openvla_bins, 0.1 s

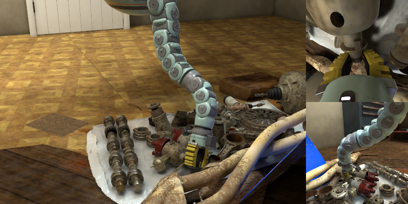R 143 211 1381, -22 97 -7, 69 20 70, 24. Camera 741, -1 -93 -36

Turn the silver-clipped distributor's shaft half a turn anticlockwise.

128 128 128 128 128 128 105
